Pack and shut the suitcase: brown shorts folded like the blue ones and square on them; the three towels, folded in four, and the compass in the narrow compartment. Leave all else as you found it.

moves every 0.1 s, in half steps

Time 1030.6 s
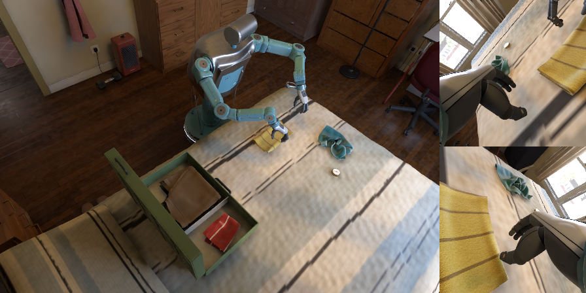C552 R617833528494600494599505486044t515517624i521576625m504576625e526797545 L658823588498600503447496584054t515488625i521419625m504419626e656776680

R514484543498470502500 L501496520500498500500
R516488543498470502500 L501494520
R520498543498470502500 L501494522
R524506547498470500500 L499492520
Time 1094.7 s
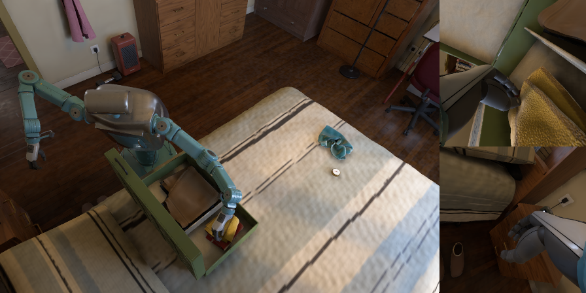C552 R280832463501600507483507402036t515521624i521572625m504572625e260764550 L525839372515595471562514577008t514464625i521442625m504441625e505810465

L488502509
L488502509t502501500
L490502509
L490502509
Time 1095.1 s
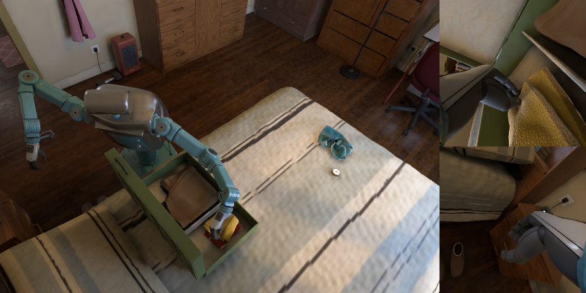C552 R280832463501600507483507402036t515521624i521572625m504572625e259764550 L522839374515595471562514577008t515464625i521442625m504441625e507812468

L488500509t502501500
L490500507
L494502506t503501499
L496502504
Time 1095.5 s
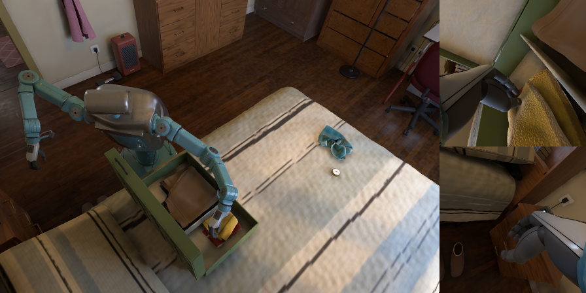C552 R280832463501600507483507402036t515521624i521572625m504572625e260764550 L520839376515595471562514577008t516465624i521442625m504441625e509812471

hold
Lt501501500
hold
L500498500t501501501
L500492500
L502482500t500501501
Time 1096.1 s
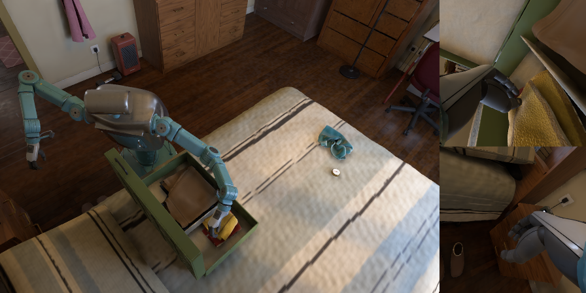C552 R280832463501600507483507402036t515521624i521572625m504572625e260764550 L520838376514595471562514577009t516465624i521442625m504441625e509812472

L502470502502500502500
L502462504
L504460506502502502500t499499500
L507464512
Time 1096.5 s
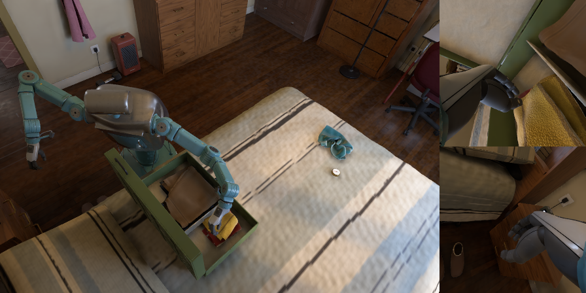C552 R280832463501600507483507402036t515521624i521572625m504572625e260764550 L520832376513595472562514577010t516466625i521442625m504441625e509809470

L511468519
L513468523502500502500
L513470525
L515470525
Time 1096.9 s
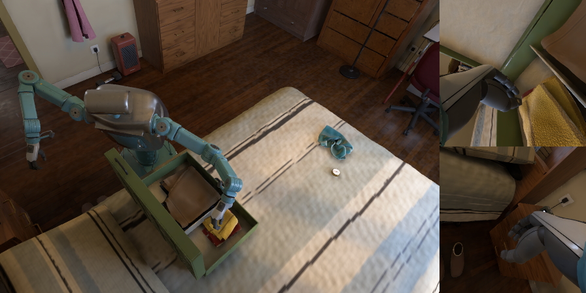C552 R280832463501600507483507402036t515521624i521572625m504572625e260764550 L523824381512595473563514577008t515465625i521442625m504441625e511806472

L517472527
L515472525
L511478521
L509482516
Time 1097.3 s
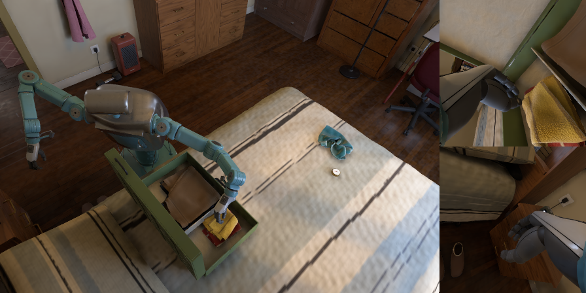C552 R280832463501600507483507402036t515521624i521572625m504572625e260764550 L526819386512595473563514577008t515465625i521442625m504441625e513803476

L505492510502500502500
L502496502
L500500500500500500500
L500500500
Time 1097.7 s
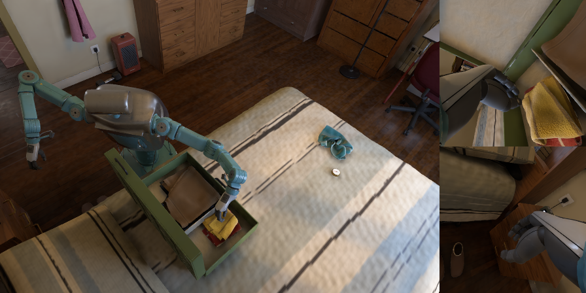C552 R280832463501600507483507402036t515521624i521572625m504572625e260764550 L526817387511596473563514577008t515465625i521442625m504441625e513802476

L500500500
hold
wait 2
L498500498
hold
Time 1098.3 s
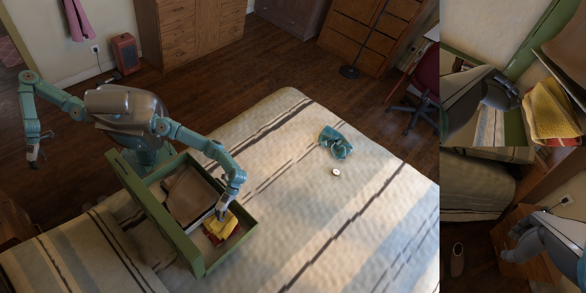C552 R280832463501600507483507402036t515521624i521572625m504572625e260764550 L526818387511596473563514577008t515465625i521442625m504441625e513802476

hold
hold
L504506492498498500500
L507510482
L507514472496496498500
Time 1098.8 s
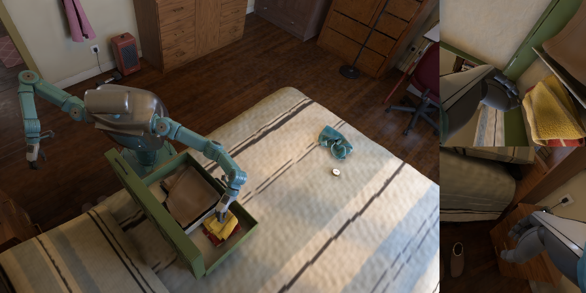C552 R280832463501600507483507402036t515521624i521572625m504572625e260764550 L527819385512595473562515577008t515465625i521442625m504441625e512803475

L510516466494494496500
L512518465494494496500
L512518465494494496500
L512518465494494496500
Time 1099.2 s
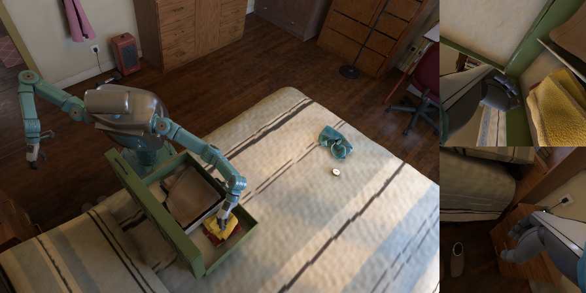C552 R280832463501600507483507402036t515521624i521572625m504572625e260764550 L529822378515594469559516579008t515465625i521442625m504441625e509804469

L512518465494494496500
L512522467494496496500
L512526469496496496500
L509528470496498496500
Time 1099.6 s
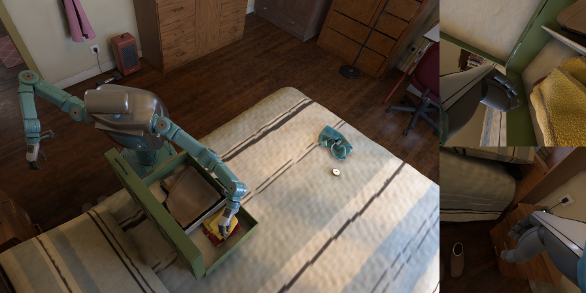C552 R280832463501600507483507402036t515521624i521572625m504572625e260764550 L532827371519592467557517580008t515465625i521442625m504441625e506805463

L509528470496498496500
L509532474
L507534480
L503530488500500498500
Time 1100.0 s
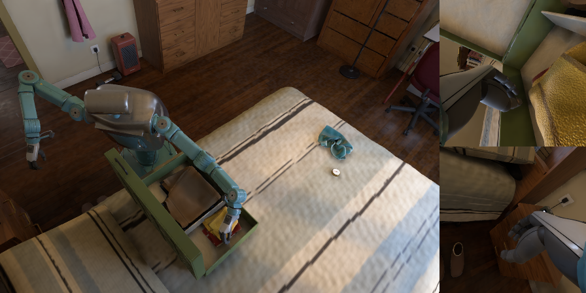C552 R280832463501600507483507402036t515521624i521572625m504572625e260764550 L533833366520592465557518580008t515465625i521442625m504441625e501804457

L500522496
L500514500
hold
hold
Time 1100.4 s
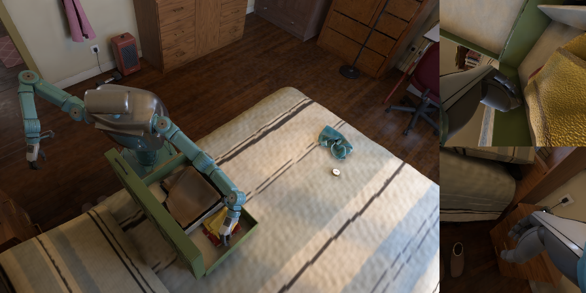C552 R280832463501600507483507402036t515521624i521572625m504572625e260764550 L534837365521591466557517580008t515465625i521442625m504441625e501805457

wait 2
L498500502
L494500506
L492500510498498500500
L489500511
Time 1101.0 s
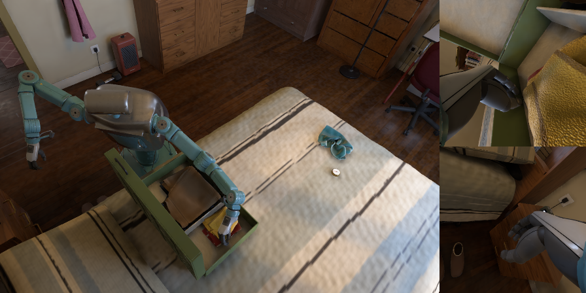C552 R280832463501600507483507402036t515521624i521572625m504572625e260764550 L533837366521591465556518581008t515465625i521442625m504441625e502808460

L487500513
L487498513
L487498513
L487500513
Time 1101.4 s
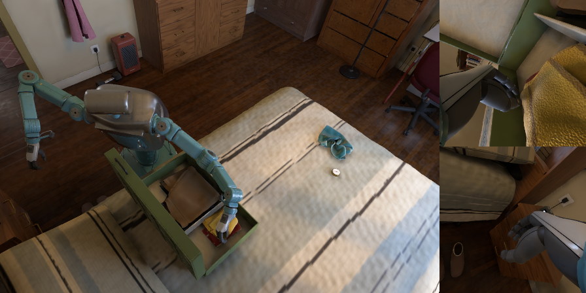C552 R280832463501600507483507402036t515521624i521572625m504572625e260764550 L530836369522591465556518581008t515465625i521442625m504441625e506811466

L487500513
L487500513
L487500513e515498525
L489500513
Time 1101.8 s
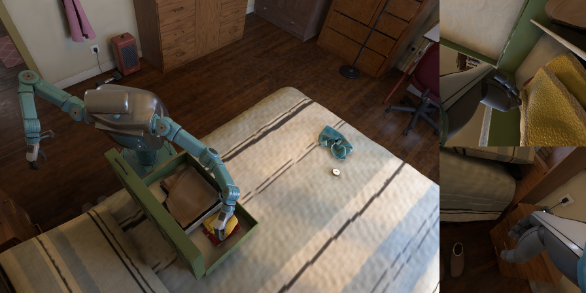C552 R280832463501600507483507402036t515521624i521572625m504572625e260764550 L527836371522591465556518581008t515465625i521442625m504441625e508812471

L489502513502502502500
L489502513
L487500513502500502500
L487500513502500502500
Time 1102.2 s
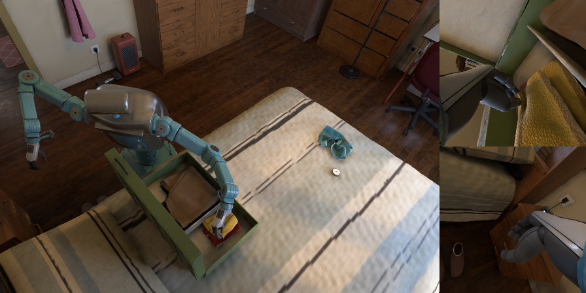C552 R280832463501600507483507402036t515521624i521572625m504572625e260764550 L525836374520592465556518581008t515465624i521442625m504441625e511811475

L489502513
L489502513
L489500511502500502500
L492500510
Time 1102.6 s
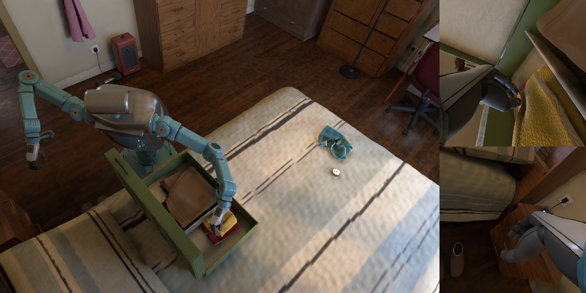C552 R280832463501600507483507402036t515521624i521572625m504572625e260764550 L522836377520592466556518581008t515465624i521442625m504441625e512811478

hold
hold
Lt501501500
hold
L500498500
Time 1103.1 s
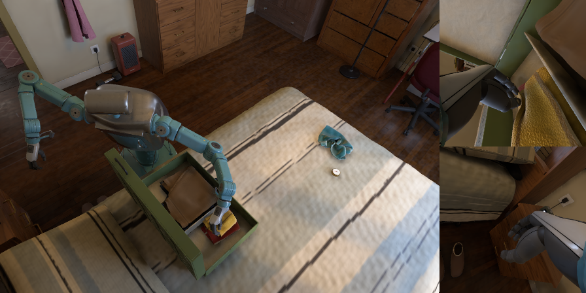C552 R280832463501600507483507402036t515521624i521572625m504572625e259764550 L522837378519592467556517581008t515465624i521442625m504441625e513811479

L500492504502502502500
L502482508504506502500t502501500
L502470510508508502500
L501464512510508504500t501500500
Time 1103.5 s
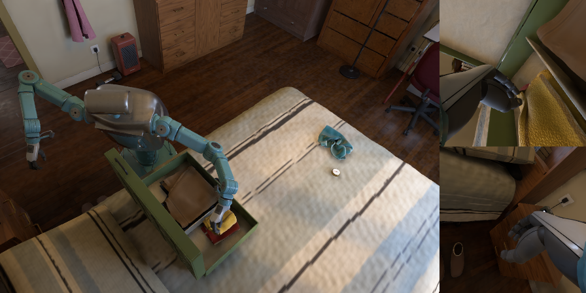C552 R280832463501600507483507402036t515521624i521572625m504572625e259764550 L522833379517594469559516579009t516465624i521442625m504441625e513809477

L505464514
L509466516504502502500t499499500
L511464519502502500500
L513464521502502500500
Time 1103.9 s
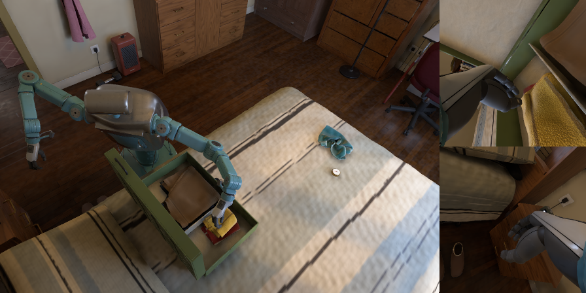C552 R280832463501600507483507402036t515521624i521572625m504572625e260764550 L523826383514595472561514578008t516465624i521442625m504441625e513805477

L513466521502502500500
L513466519502502502500
L513466519502502502500
L513466519502502500500
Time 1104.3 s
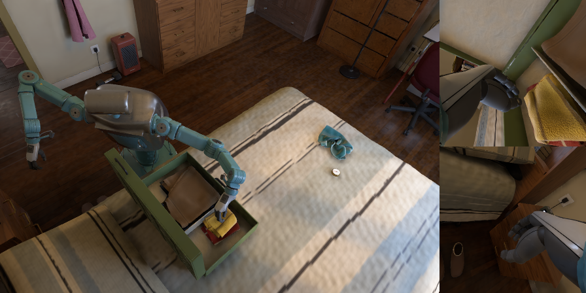C552 R280832463501600507483507402036t515521624i521572625m504572625e260764550 L527817387513595473562513577008t515465624i521442625m504441625e514802477

L513466519502502500500
L511468519502502500500
L509472516502502500500
L507480512
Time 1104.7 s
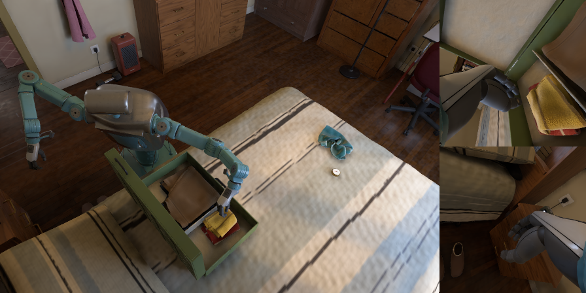C552 R280832463501600507483507402036t515521624i521572625m504572625e260764550 L529811391512596474563513577008t515465624i521442625m504441625e514799477

L504490506
L502496502
hold
hold
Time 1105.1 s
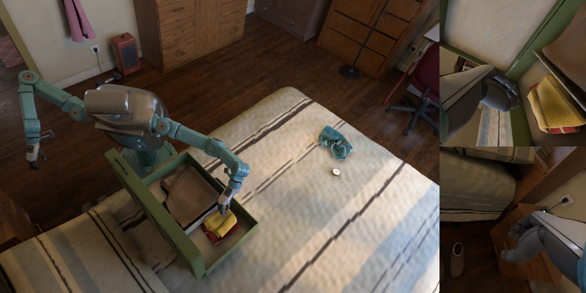C552 R280832463501600507483507402036t515521624i521572625m504572625e260764550 L529810392513596474563512577008t515465624i521442625m504441625e514798477

hold
B496503500
B489509501
B481516502
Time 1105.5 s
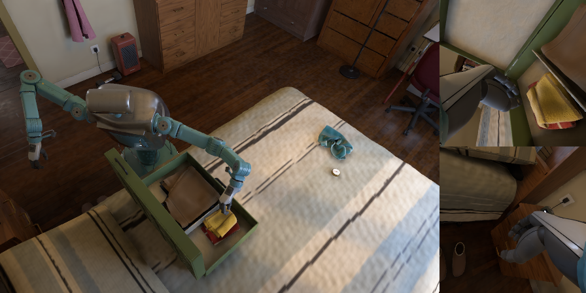C552 R282832464501600507483507402036t515521624i521572625m504572625e261764552 L531810393513596474563512577008t515465624i521442625m504441625e516798479

B474522502
B468528502
B462533503
B457537504
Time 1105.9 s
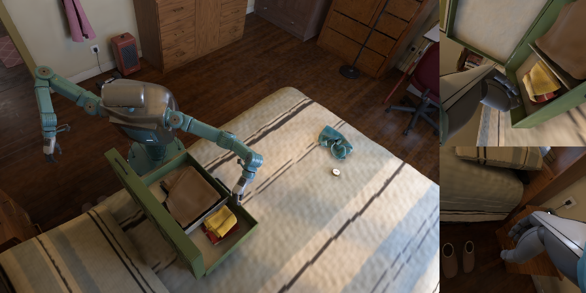C552 R299832477501600507484507402036t515521624i521572625m504572625e275764562 L549810408513596474562512577008t515465624i521442625m504441625e530798491

B453540504
B451542504
B449543504
B449543504
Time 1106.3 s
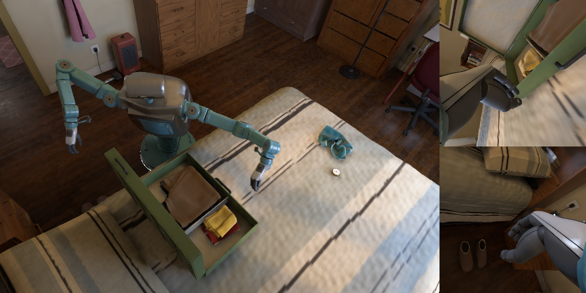C552 R320832492501600507485507401036t515521624i521572625m504572625e297764579 L570810426513596474561512578008t515465624i521442625m504441625e553798511

B449543504
B451542504
B454539504
B458536504
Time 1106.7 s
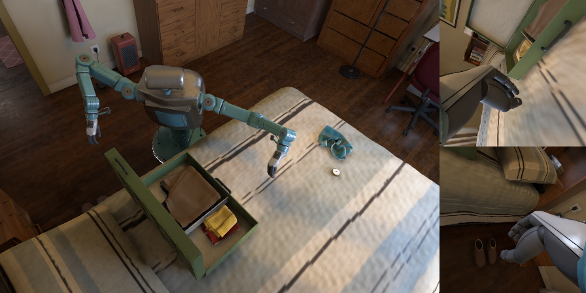C552 R345832511501600507486507401036t515521624i521572625m504572625e319764596 L596810449513596474560513579008t515465624i521442625m504441625e575798531

B463531503
B469526502
B476521502
B483515501
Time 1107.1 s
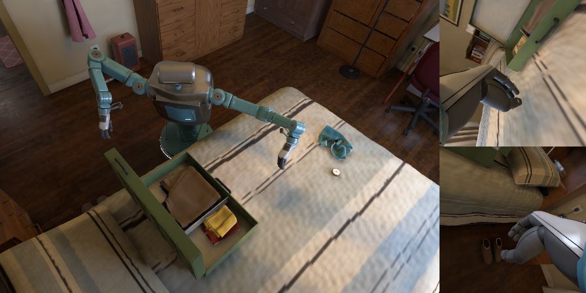C552 R358832521500600507487507401036t515521624i521572625m504572625e333764607 L610810461514596474560513579008t515465624i521442625m504441625e590798544

B490508501
B496504501
B495505501
B489511501
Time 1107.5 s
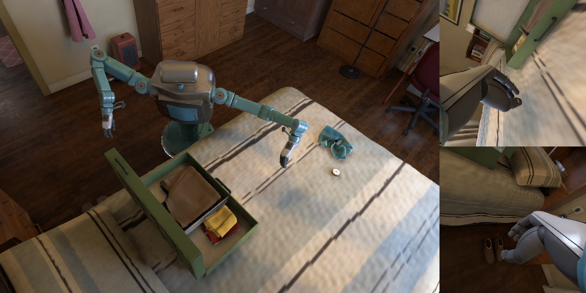C552 R360832523501600507487507401036t515521624i521572625m504572625e336764610 L612810463514596475560512579008t515465624i521442625m504441625e593798548

B480518503
L502500502 B473525504
B467531505
B462536505
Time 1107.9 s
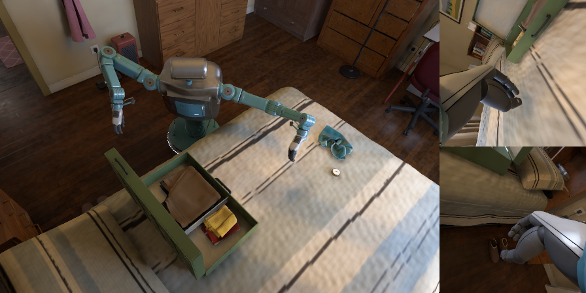C552 R375832533501600507489507401036t515521624i521572625m504572625e348764618 L628810476514596475559512580008t515465624i521442625m504441625e606798559

B458540506
B455543506
B453545506
B451546507
